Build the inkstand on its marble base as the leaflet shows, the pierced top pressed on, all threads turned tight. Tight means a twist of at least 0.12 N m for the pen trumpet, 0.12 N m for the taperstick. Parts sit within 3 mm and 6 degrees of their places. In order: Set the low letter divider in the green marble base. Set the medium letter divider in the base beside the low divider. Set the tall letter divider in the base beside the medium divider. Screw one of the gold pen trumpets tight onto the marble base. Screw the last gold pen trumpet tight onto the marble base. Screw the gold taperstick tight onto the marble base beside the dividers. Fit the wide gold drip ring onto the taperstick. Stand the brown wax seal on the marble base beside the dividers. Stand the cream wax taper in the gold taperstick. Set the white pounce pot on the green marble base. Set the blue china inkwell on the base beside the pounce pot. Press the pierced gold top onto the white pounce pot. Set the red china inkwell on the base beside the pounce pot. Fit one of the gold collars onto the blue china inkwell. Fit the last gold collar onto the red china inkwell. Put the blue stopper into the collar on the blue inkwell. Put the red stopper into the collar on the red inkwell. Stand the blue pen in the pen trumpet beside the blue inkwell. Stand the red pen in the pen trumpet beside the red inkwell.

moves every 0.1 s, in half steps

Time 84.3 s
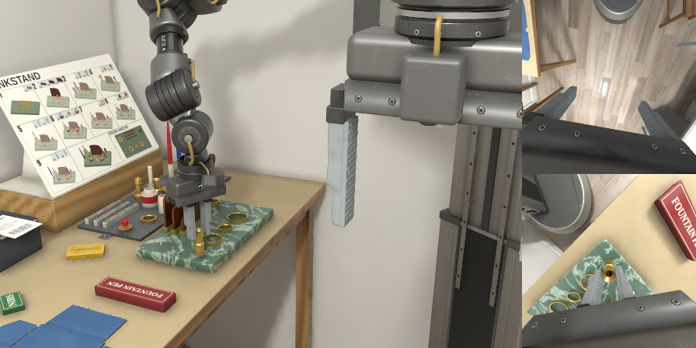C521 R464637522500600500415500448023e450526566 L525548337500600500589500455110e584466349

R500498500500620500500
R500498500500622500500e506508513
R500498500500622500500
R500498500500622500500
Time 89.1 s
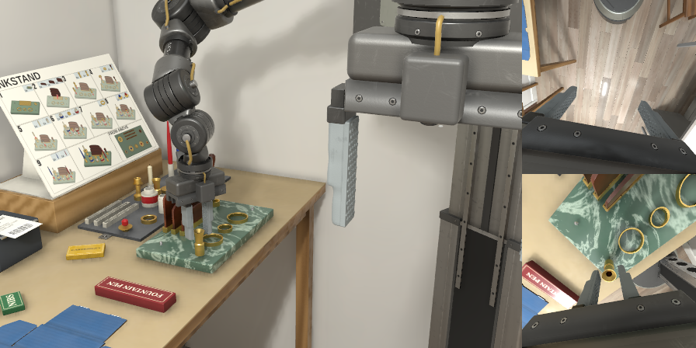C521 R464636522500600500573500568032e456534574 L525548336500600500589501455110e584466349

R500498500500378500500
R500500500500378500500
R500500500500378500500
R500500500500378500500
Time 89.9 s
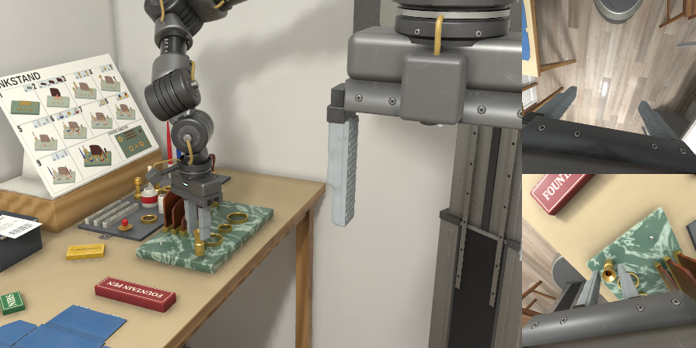C521 R464636522500600500434500575032e453530570 L525548337500600500589501455110e584466350

R500498500500380500500e492486488
R500500500500380500500
R500500500500380500500
R500500500500380500500
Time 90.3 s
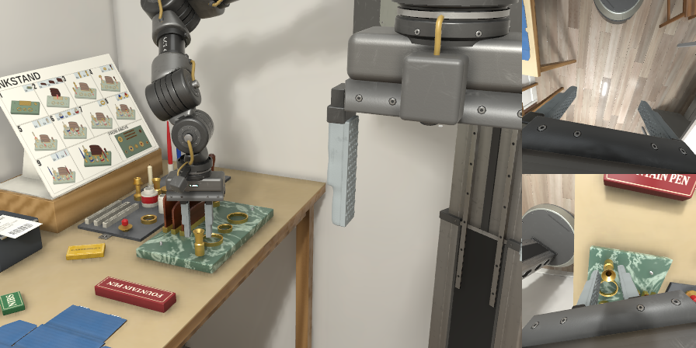C521 R464636522500600500400500494032e451527568 L525548337500600500589501455110e584466349

R500500500500378500500e492484488
R500500500500378498500
R502500500500402498500
R500498500500446500500
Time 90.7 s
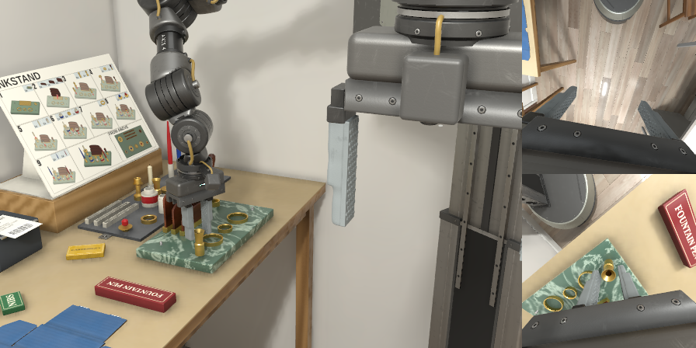C521 R464636522500600500429500430032e450525566 L525548336500600500589501455110e584466349

hold
hold
R500500500500500500485
R500502500
hold
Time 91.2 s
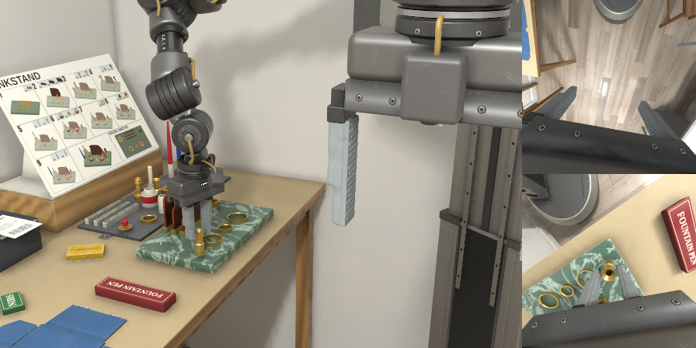C521 R464636522500600500431500427027e450525566 L525548337500600500589501455110e584466349

hold
hold
hold
R500500500500524500500
R500500500500568500490
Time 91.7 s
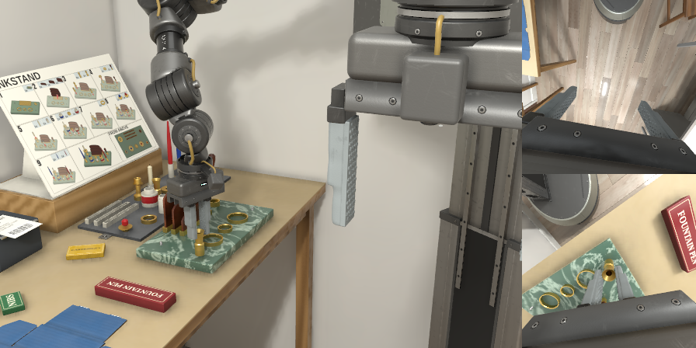C521 R464636522500600500428500430022e450525566 L525548337500600500589501455110e584466349

R500500500500604500500
R500500500500618500500e506510511
R500500500500622500500
R500500500500622500500
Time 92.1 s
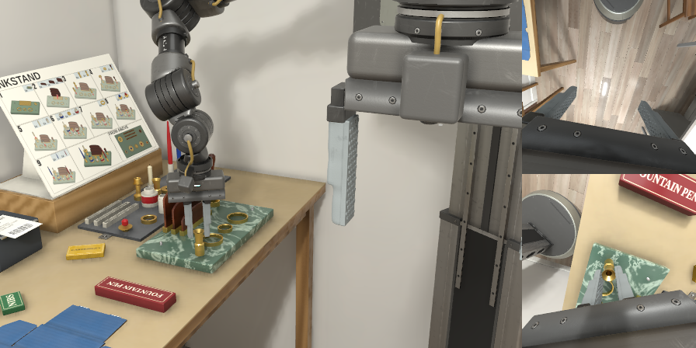C521 R464636522500600500400500497022e451527568 L525548337500600500589501455110e584466349

R500500500500622500500
R500500500500624500500e505508509
R500500500500622500500
R498500500500622500500
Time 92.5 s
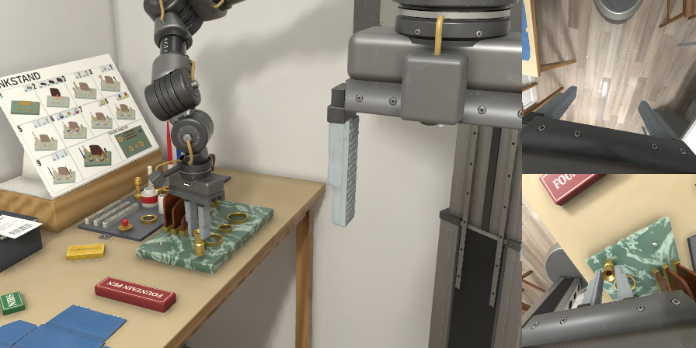C521 R464637522500600500430500571022e452529570 L525548337500600500589501455110e584466349

R498500500500622500500
R498500500500622500500
R498500500500622502500e505508507
R498500500500622500500
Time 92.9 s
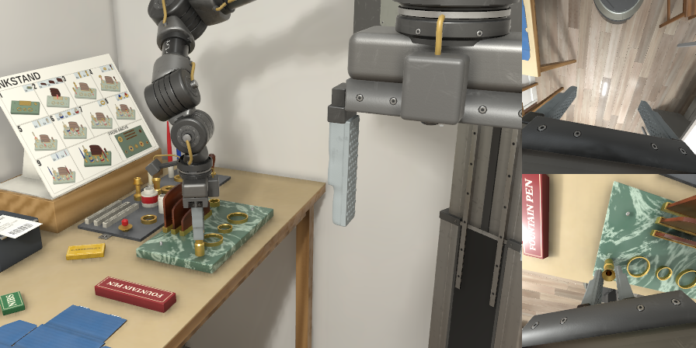C521 R464637522501600500494500600022e454532572 L525548336500600500589501455110e584466350

R498500500500622500500
R498500500500620500500
R498500502502622500500
R498500502502622500500e506510503
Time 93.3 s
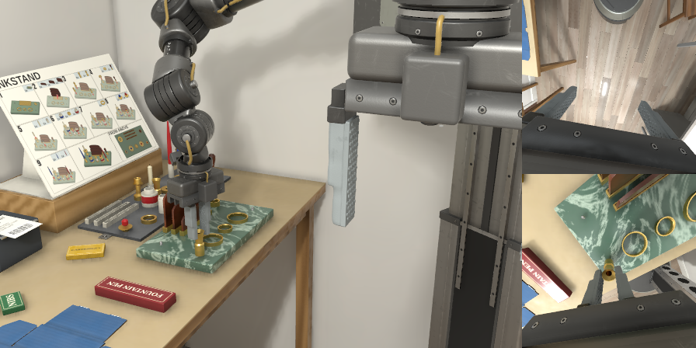C521 R464637522500600500576500565022e455534574 L525548337500600500589501455110e584466350

R500500502502622500500
R500500502500622500500
R500500502500622500500e505506505
R500500502500620500500
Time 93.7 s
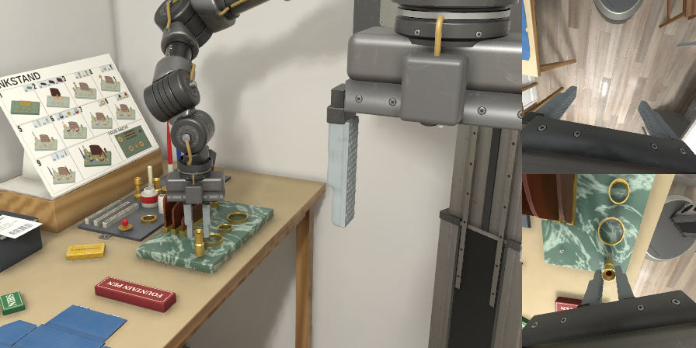C521 R464637522500600500600500499022e457536575 L525548336500600500589501455110e584466349

R500500502500622500500
R500500502500622500500
R500500500500622500500
R500500500500622500500e504506503
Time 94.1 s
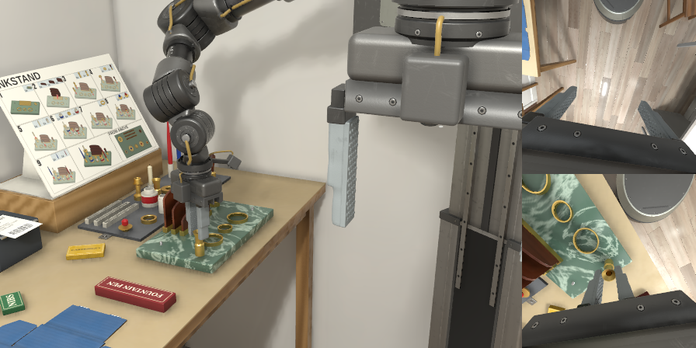C521 R464637522500600500560500420022e458538576 L525548336500600500589501455110e584466349

R500500500500596500500
R500500500500554500500
hold
hold
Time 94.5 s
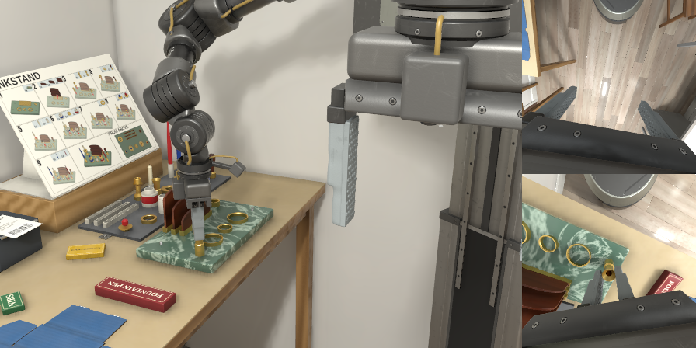C521 R464637522500600500520500402022e459539576 L525548337500600500589501455110e584466349

hold
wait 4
R500502500500500500510
hold
hold
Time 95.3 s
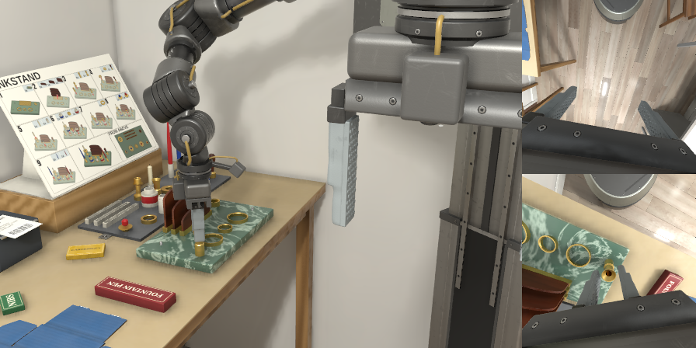C521 R464637522500600500520500402032e459539576 L525548337500600500589501455110e584466349

hold
R500498500500476500500
R502498500500432500500
R500498500500396500500
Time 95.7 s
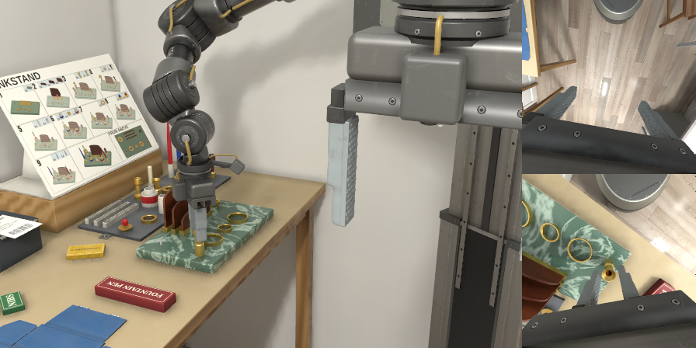C521 R464637522500600500537500407032e458539576 L525548337500600500589501455110e584466349

R500500500500380500500
R500500500500378500500e491488492
R500500500500378500500
R502500500500378500500
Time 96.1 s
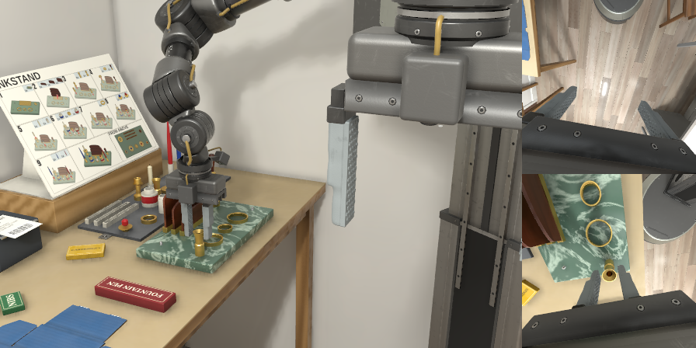C521 R464637522500600500596500473032e457537575 L525548337500600500589501455110e584466349

R500500500500378500500
R500500500500378500500e491488492
R500500500500378500500
R500500500500378500500
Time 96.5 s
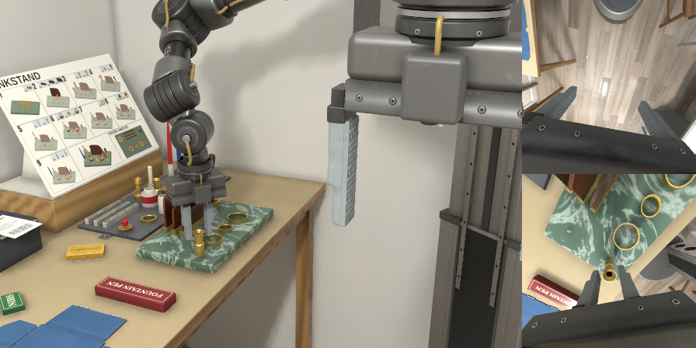C521 R464637522500600500586500552032e456535574 L525548337500600500589501455110e584466350

R500500500500378500500
R500498500500378500500e492486490
R502500500500378500500
R500498498500378500500
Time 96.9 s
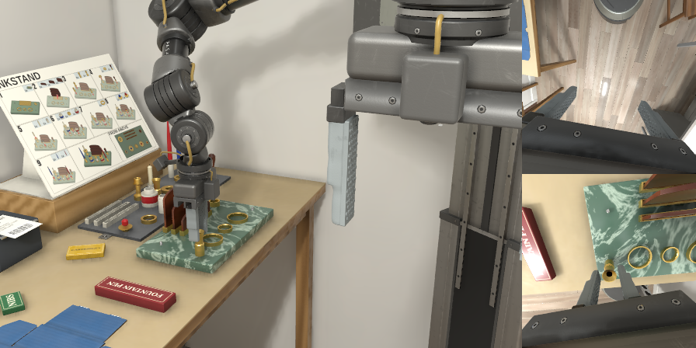C521 R464637522500600500530500595032e454532572 L525548337500600500589501455110e584466350

R502500500500380500500
R500500500500380500500e492486490
R500500502500378500500
R498498500500378500500
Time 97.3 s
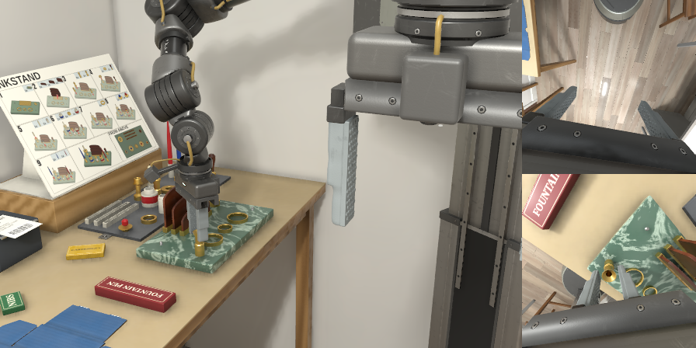C521 R464637522500600500443500582032e453530570 L525548337500600500589501455110e584466350

R500500500500378500500
R500500500500378500500e492486488
R502500500500380500500
R500500500498378500500
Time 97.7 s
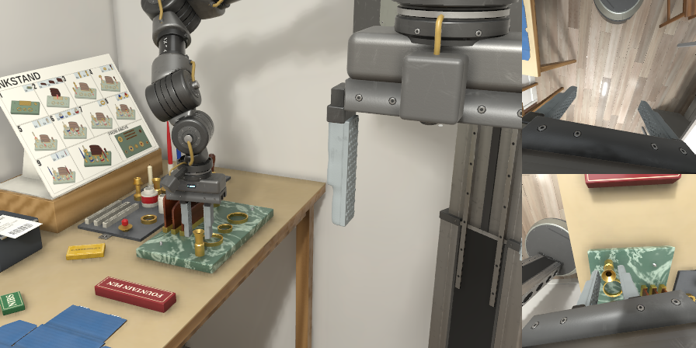C521 R464637522500600500401500514032e451528568 L525548337500600500589501455110e584466349

R500500500500378500500
R500500500500378500500
R500498500500376500500e491482484
R500500502500402498500
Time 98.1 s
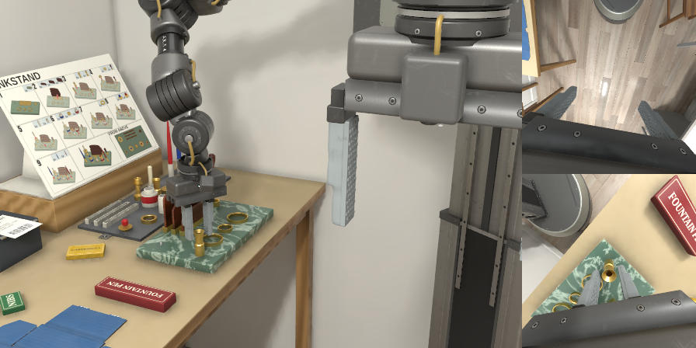C521 R464637522500600500422500437032e450526566 L525548337500600500589500455110e584466349

R500500500500448500500
R500500500500484500500
hold
R500500500500500500485
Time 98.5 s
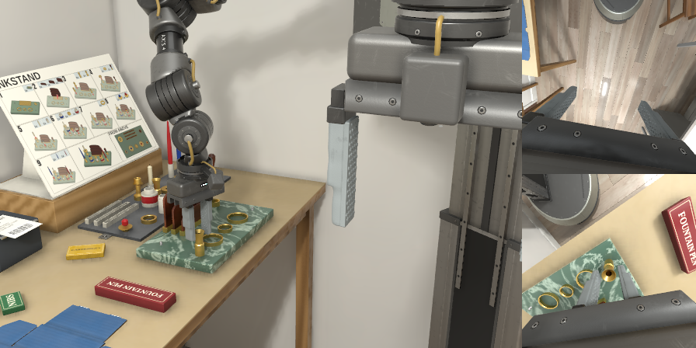C521 R464637522500600500431500427032e450525566 L525548336500600500589501455110e584466349

hold
hold
hold
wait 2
R500500500500524500490
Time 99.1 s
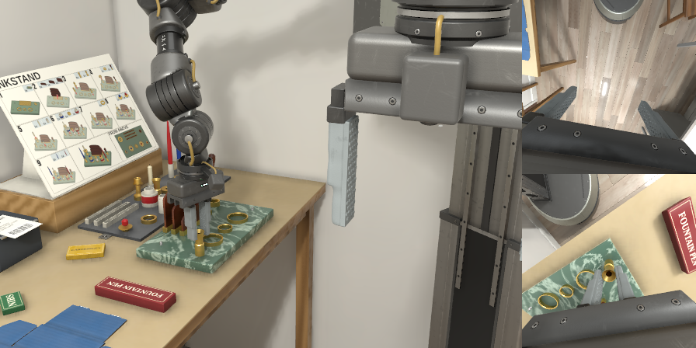C521 R464637522500600500432500427023e450525565 L525548337500600500589501455110e584466349

R500500500500568500500
R500500500500604500500
R500500500500618500500
R500500500500620500500
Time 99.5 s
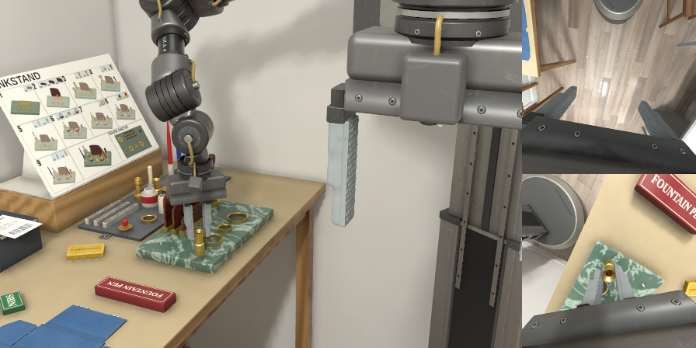C521 R464637522500600500403500477023e451527568 L525548337500600500589501455110e584466349

R500500500500622500500e505508509
R500500500500624500500
R500500500500622500500
R500500500500622500500
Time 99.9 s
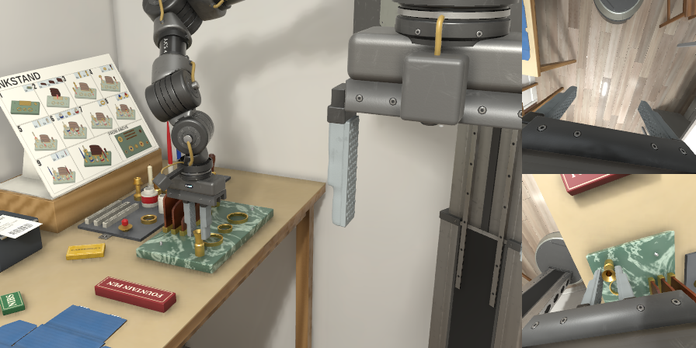C521 R464637522500600500412500547023e452529570 L525548336500600500589501455110e584466350

R500500500500622500500
R500500500500620500500e507510509
R500500500500620500500
R500500500500620500500
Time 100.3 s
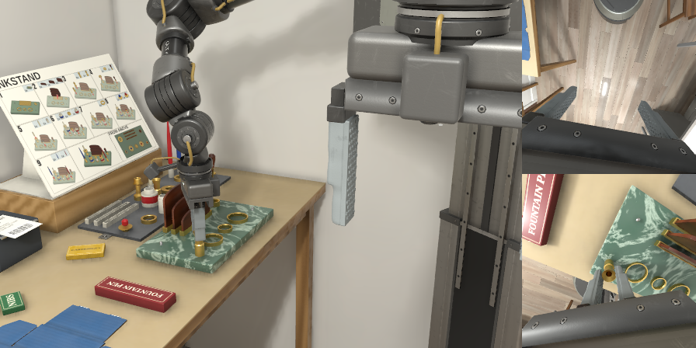C521 R464637522500600500483500599023e454532571 L525548337500600500589501455110e584466350

R500500500500622500500
R500500500500624500500e505508505
R500500500500622500500
R500500500500622500500
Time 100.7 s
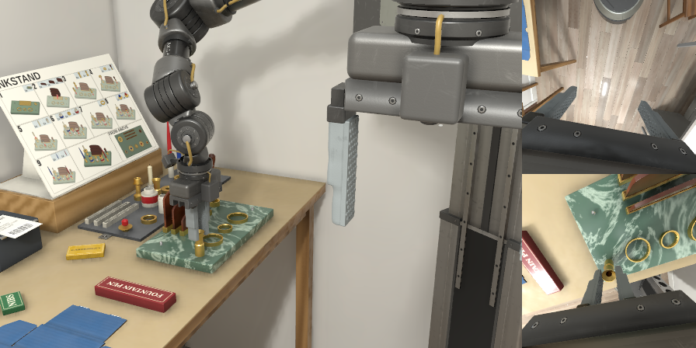C521 R464637522500600500561500579023e455534573 L525548337500600500589501455110e584466349

R500500500500620500500
R500500500500622500500
R500500500500622500500e504506503
R500500500500622500500
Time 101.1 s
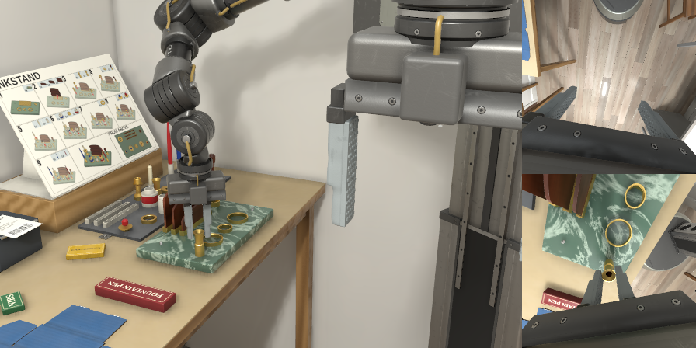C521 R464637522500600500599500510023e457536575 L525548337500600500589501455110e584466349

R500500500500622500500
R500500500500622500500
R500500500500622500500
R500500500500622500500e505508505
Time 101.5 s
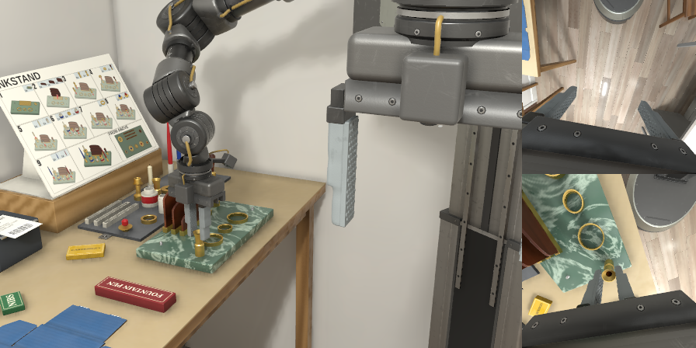C521 R464637522500600500575500434023e458538576 L525548337500600500589501455110e584466349

R500500500500622500500
R500500500500598500500
R500498500500554500500
hold
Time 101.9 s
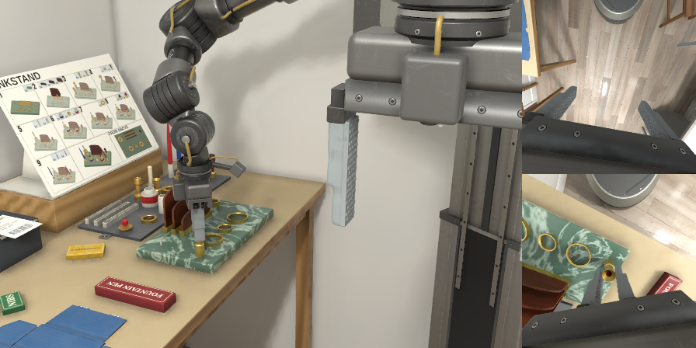C521 R464637522500600500521500402023e459540576 L525548337500600500589501455110e584466349

hold
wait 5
R500496500500500500510
R500496500500500500509
hold
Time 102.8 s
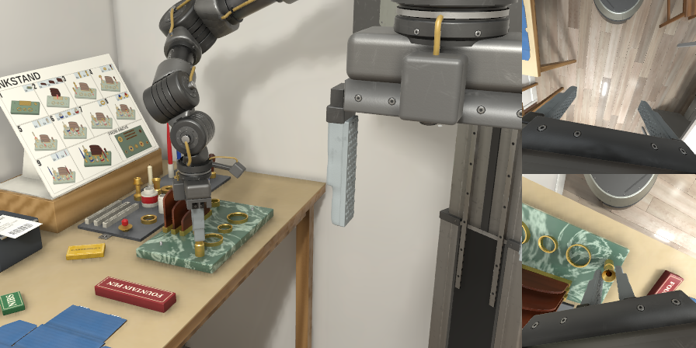C521 R464637522500600500520500402030e459539576 L525548337500600500589500455110e584466349

hold
R502500500500476500500
R500502500500432500500
R500502500500396500500e493490495
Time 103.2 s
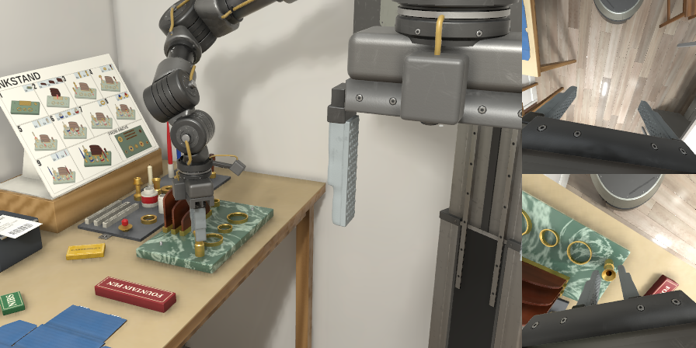C521 R464637522500600500537500407032e459539576 L525548337500600500589501455110e584466349

R500500500500380500500
R500498500500378500500
R500498500500378500500
R502500500500380500500e491488492
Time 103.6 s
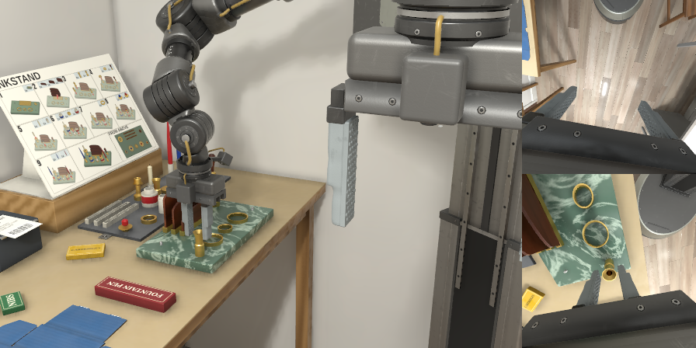C521 R464637522500600500589500454032e457537575 L525548336500600500589501455110e584466349

R502500500500378500500
R500500500500378500500
R500500500500378500500
R500500500500378500500e492486490
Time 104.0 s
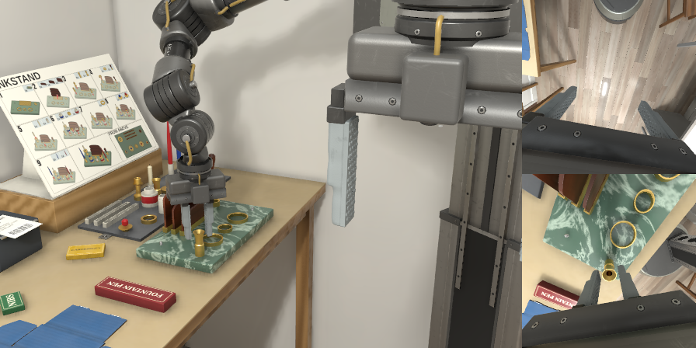C521 R464637522500600500594500533032e456535574 L525548336500600500589501455110e584466350

R500500500500378500500
R500498500500378500500
R500500500500378500500
R500500500500380500500
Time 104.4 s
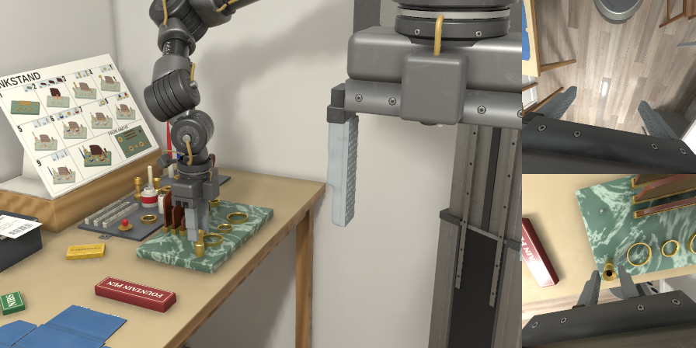C521 R464637522500600500531500595032e454533572 L525548336500600500589501455110e584466350

R500500500500378500500e492486490
R500500500500380500500
R500498500500378500500
R502500500500378500500
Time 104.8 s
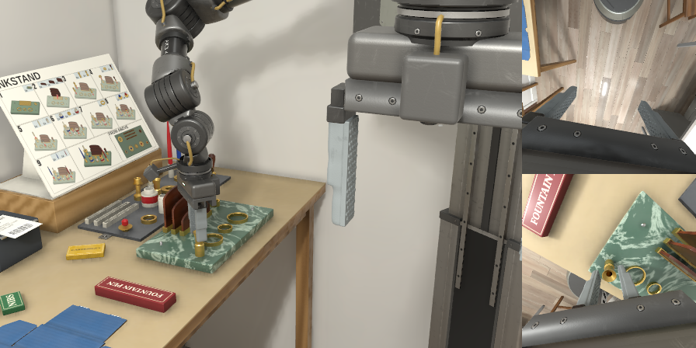C521 R464637522500600500451500587032e453531571 L525548337500600500589501455110e584466349

R500500500500378500500e492486490
R500500500500378500500
R500498500500378500500
R500500500500378500500
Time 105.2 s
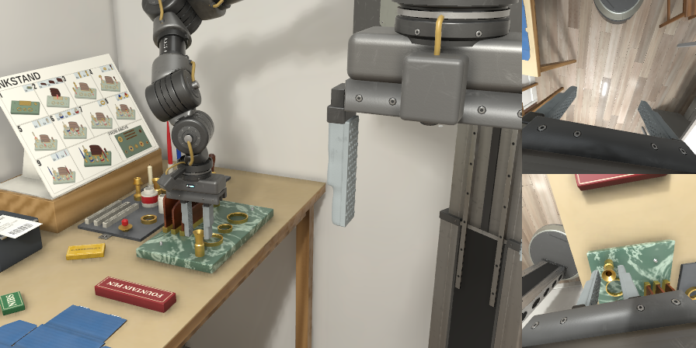C521 R464637522500600500403500524032e452528569 L525548337500600500589501455110e584466349

R500500500500378500500
R500500502500380498500e492486486
R500500500500380498500
R500500500500404500500
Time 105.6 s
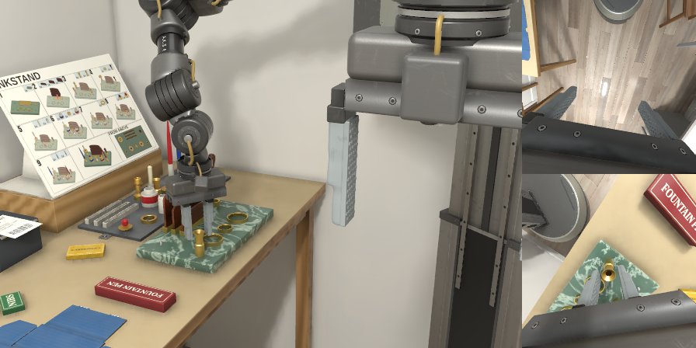C521 R464637522500600500411500455032e450526566 L525548337500600500589501455110e584466349

R500500500500446500500
R500498500500482500500
hold
R500500500500500500485
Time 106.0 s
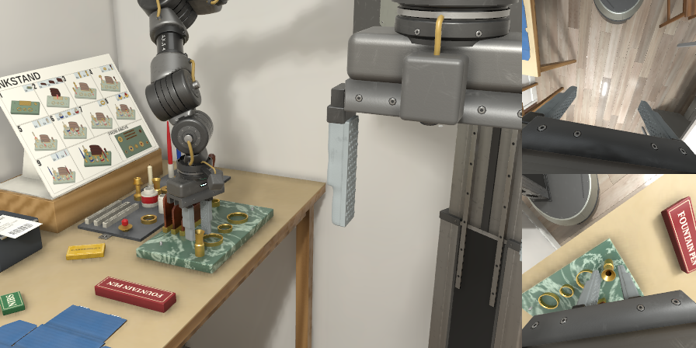C521 R464637522500600500431500427032e450525566 L525548336500600500589501455110e584466349

hold
R502502500
hold
hold
hold
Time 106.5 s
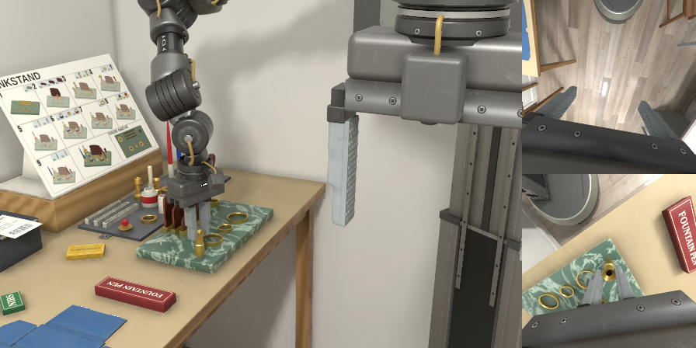C521 R464637522500600500431500427022e450525566 L525548337500600500589501455110e584466350

R500502500498524500500
R500502500500564500490
R500502500500598500500e505508509
R500502500500612500500
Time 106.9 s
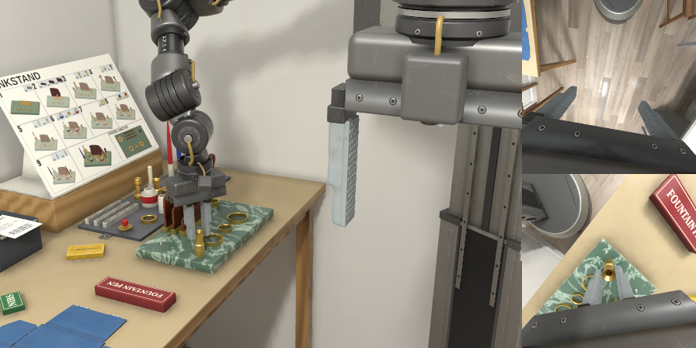C521 R464637522500600500415500448022e451526567 L525548337500600500589501455110e584466349

R500500500500616500500
R500500500500616500500
R500500500500616500500e507510509
R500500500500614502500
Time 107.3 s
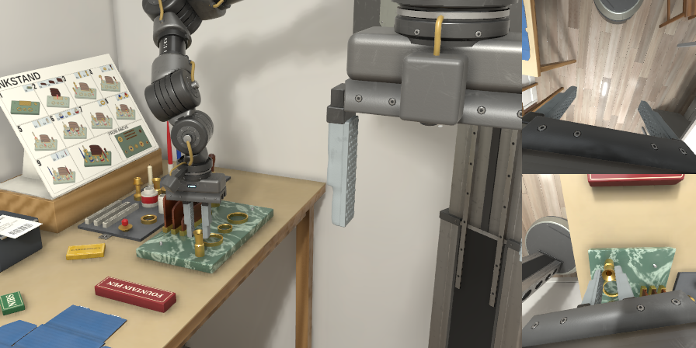C521 R464637522500600500405500531022e452529569 L525548337500600500589501455110e584466349

R500500500500614500500
R498500500500614500500
R498500500500614500500
R498500500500616500500e503506505
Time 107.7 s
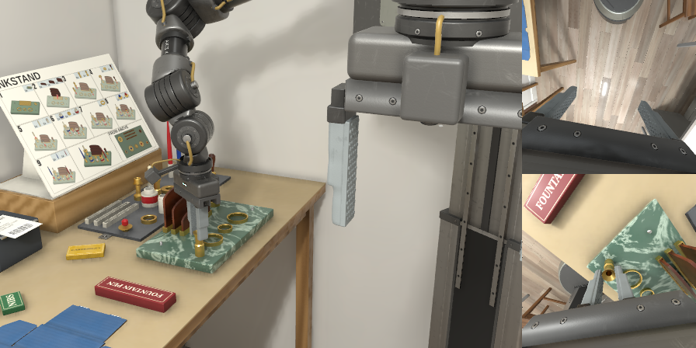C521 R464637522500600500453500588022e454531571 L525548337500600500589501455110e584466349

R498500500500616500500
R498500500502614500500
R498500500500614500500
R498500500500614500500
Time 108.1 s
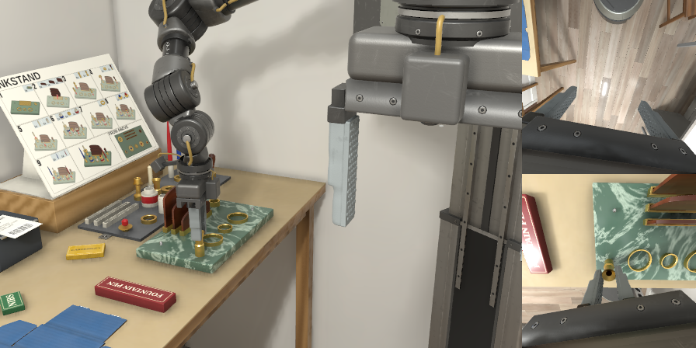C521 R464637522500600500528500596022e455533573 L525548336500600500589501455110e584466350

R500500500500616500500
R500500500500616500500e505508505
R500500500502616500500
R500500500502614500500
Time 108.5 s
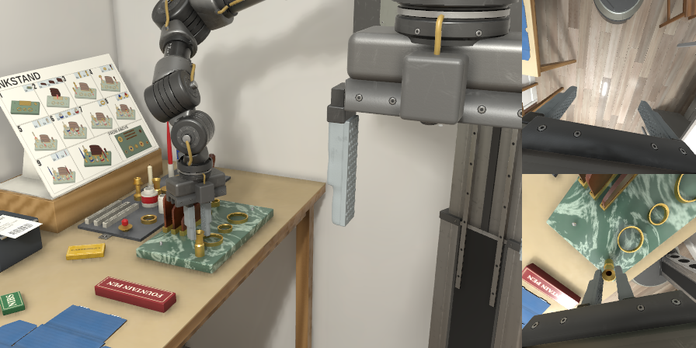C521 R464637522500600500587500549022e456535574 L525548337500600500589501455110e584466349

R500500500500614500500
R500500500500614500500
R500500500500614500500e505506505
R500500500500616500500
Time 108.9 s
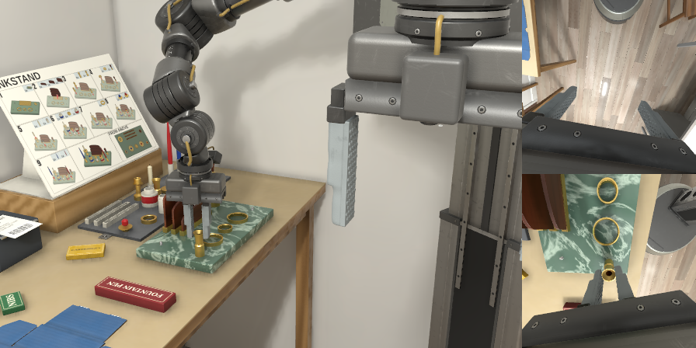C521 R464637522500600500597500475022e457537575 L525548337500600500589501455110e584466349

R500500500500606500500
R500500500500590500500
R500500500500570500500
R500500500500554500500
